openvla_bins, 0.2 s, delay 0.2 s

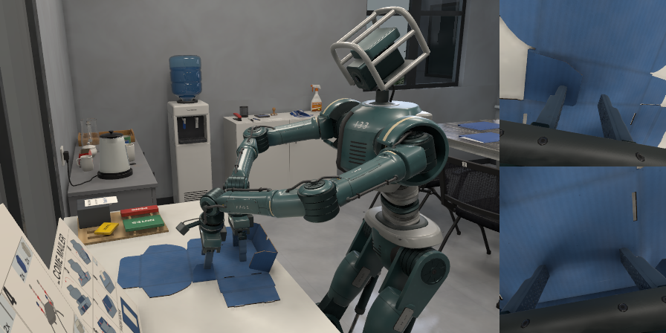R -32 261 1412, 3 96 26, -21 -25 94, 100. L -127 267 1312, -15 83 53, -20 -56 81, 45. Base. Camera 635, -2 -97 -26

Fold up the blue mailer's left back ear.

128 128 128 128 128 128 233 129 117 121 119 129 125 105 128 128 128
